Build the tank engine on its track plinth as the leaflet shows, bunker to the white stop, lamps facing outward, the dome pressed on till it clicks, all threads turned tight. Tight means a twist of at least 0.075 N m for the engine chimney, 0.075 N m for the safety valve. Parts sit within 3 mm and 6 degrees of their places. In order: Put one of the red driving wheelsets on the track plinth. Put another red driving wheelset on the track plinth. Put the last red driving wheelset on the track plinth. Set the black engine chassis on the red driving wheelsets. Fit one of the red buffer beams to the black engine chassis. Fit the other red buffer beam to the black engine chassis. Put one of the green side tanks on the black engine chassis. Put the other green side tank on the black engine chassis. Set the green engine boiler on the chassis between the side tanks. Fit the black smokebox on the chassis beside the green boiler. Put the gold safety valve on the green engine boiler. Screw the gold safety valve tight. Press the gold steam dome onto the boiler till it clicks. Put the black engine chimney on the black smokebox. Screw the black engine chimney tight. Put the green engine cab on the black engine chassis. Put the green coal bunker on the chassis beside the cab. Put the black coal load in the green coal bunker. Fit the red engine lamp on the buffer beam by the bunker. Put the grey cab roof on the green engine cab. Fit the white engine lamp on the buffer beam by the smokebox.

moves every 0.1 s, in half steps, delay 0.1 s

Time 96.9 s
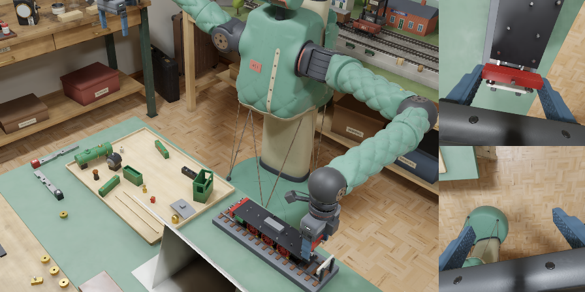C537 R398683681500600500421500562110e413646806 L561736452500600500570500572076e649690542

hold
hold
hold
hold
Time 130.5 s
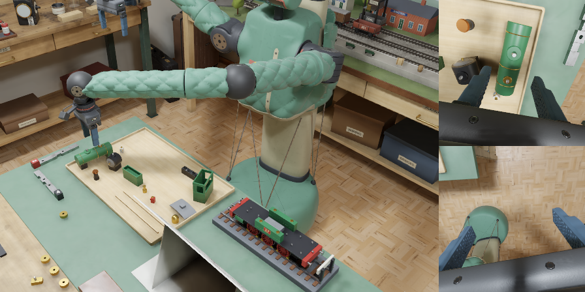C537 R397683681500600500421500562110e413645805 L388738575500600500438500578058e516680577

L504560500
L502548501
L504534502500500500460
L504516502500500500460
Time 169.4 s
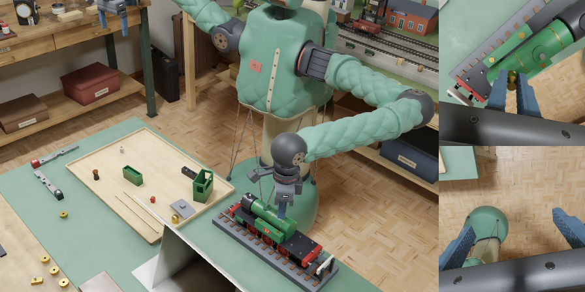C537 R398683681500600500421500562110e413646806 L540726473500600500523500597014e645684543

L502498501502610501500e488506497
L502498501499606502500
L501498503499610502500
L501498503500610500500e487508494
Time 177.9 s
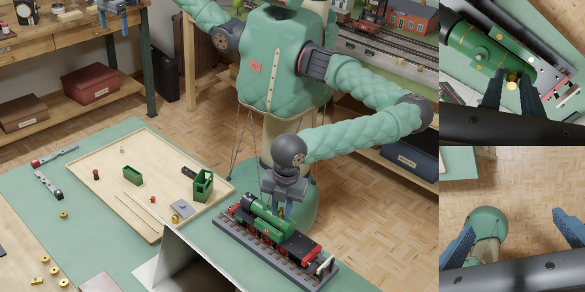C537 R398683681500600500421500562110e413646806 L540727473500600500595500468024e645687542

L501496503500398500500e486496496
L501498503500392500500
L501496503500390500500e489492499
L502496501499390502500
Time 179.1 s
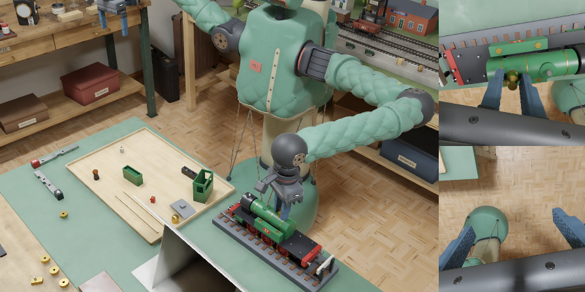C537 R398683681500600500421500562110e413646806 L540726473500600500461500592024e646683543

L499494502500390500500
L502496501500392500500e486492498
L502498501500392500500
L501498503500390500500
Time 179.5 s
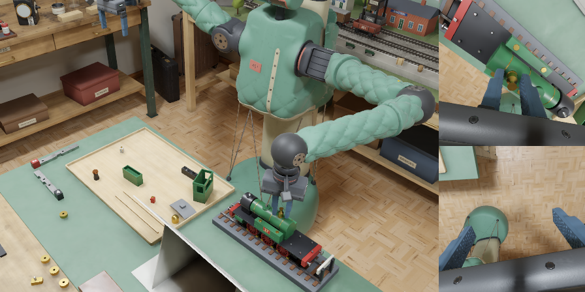C537 R398683681500600500421500562110e413646806 L540726473500600500403500524024e645681543

L501496503500390500500e486490498
L501496503500390500500
L501496503500392500500
L502496501500390500500e485490500
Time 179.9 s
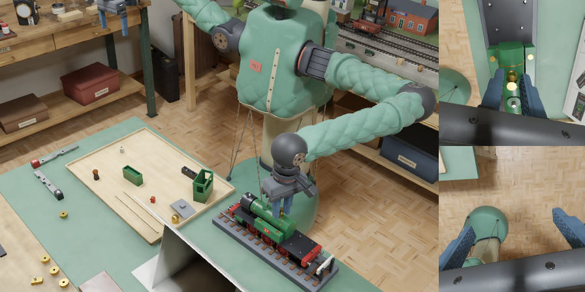C537 R398683681500600500421500562110e413646806 L540726473500600500416500445024e645679544

L504494502500392500500
L504494502500398500500
L504498502500410500476
L502498501500440500500
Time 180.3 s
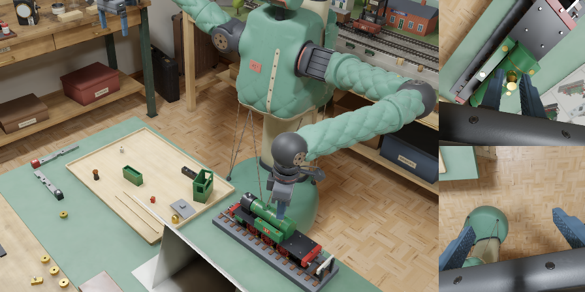C537 R398683681500600500421500562110e413646806 L540726473500600500471500404024e645677544

hold
hold
L501496503500502500500
L501496503500528500500e485498495
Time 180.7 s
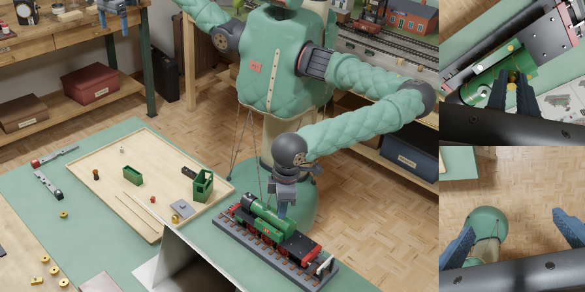C537 R398683681500600500421500562110e413646806 L540726473500600500497500400014e645677544

L501496503500564500500
L501496503500590500500
L502496501500602500500
L502496501500606500500e485508493
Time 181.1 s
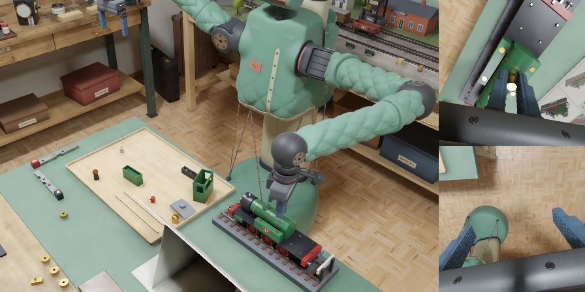C537 R398683681500600500421500562110e413646806 L540726473500600500448500414014e645677544

L501496503500610500500
L501496503500610500500
L501496503500608500500e485510493
L501496503500610500500
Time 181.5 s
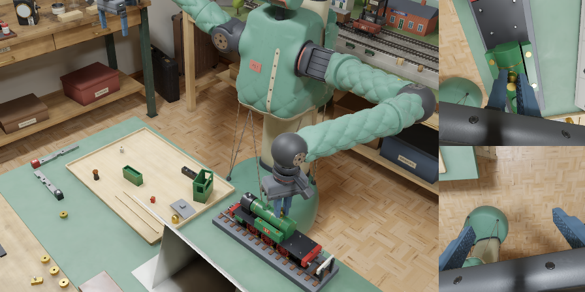C537 R398683681500600500421500562110e413646806 L540726473500600500402500480014e646680544

L501496503500608500500
L503496503500608500500e489508495
L503496503500610500500
L501496503500608500500
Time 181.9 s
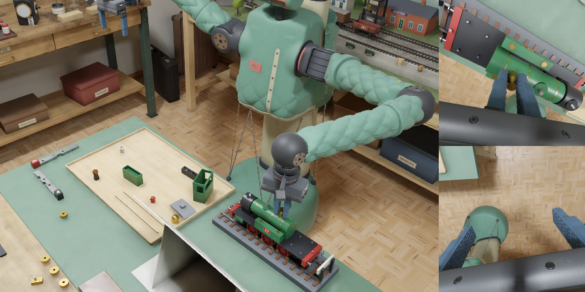C537 R398683681500600500421500562110e413646806 L540726473500600500418500558014e646681543

L501496503500610500500
L501498503500608500500e485508493
L502498501500610500500
L501496503502608501500
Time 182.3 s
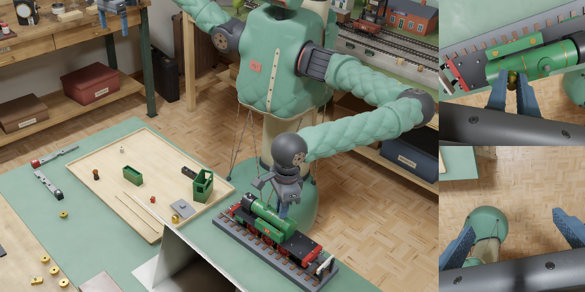C537 R398683681500600500421500562110e413646806 L540726473500600500487500599014e646683543

L501496503502608501500e485510493
L502496501500608500500
L502496501500610500500e486504496
L501496503499610502500
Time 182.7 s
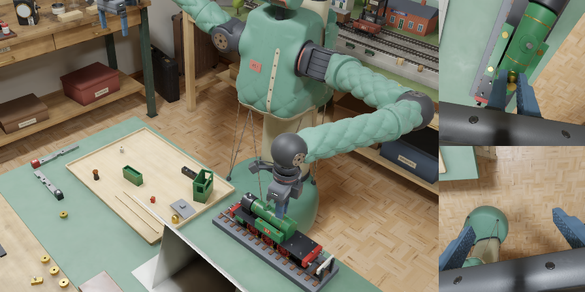C537 R398683681500600500421500562110e413646806 L540726473500600500555500584014e646685542

L501496503499608502500
L502496501500610500500
L502498501500608500500e486502496
L501496503500600500500
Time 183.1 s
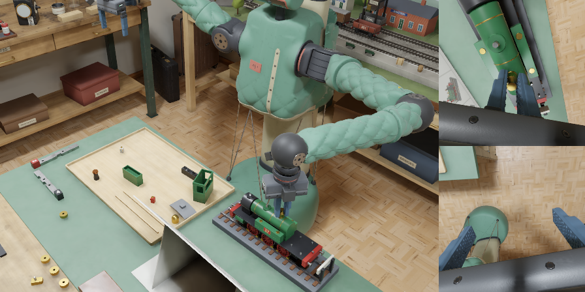C537 R398683681500600500421500562110e413646806 L540726473500600500600500505014e646687542

L501496503500588500500
L501496503500558500500
hold
hold
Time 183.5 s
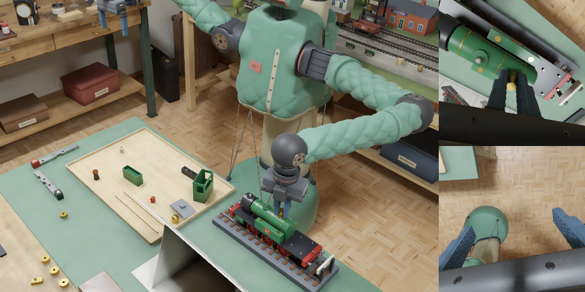C537 R398683681500600500421500562110e413646806 L540726473500600500589500454014e646688542

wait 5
L501496503500502500510
hold
hold
hold
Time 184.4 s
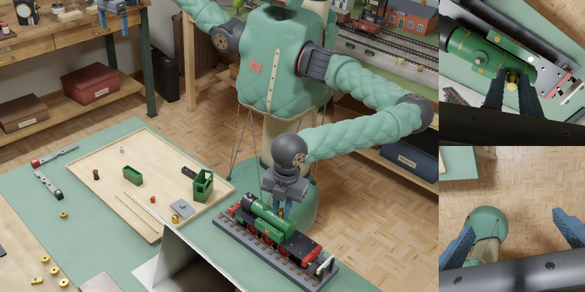C537 R398683681500600500421500562110e413646806 L540726473500600500588500453024e646688542

L501496503500486500500
L501496503500454500500
L502496501500422500500
L502498501500402500500e486496496
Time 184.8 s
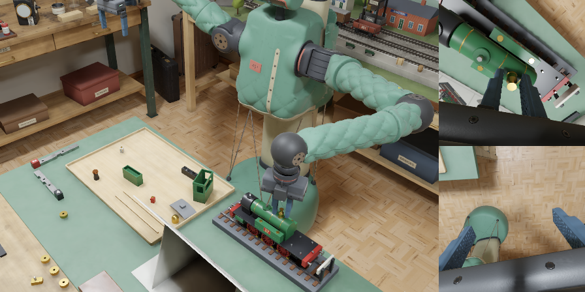C537 R398683681500600500421500562110e413646806 L540726473500600500594500467024e646687542

L501498503500396500500
L501496503500392500500e489490499
L502498501500392500500
L502496501500390500500
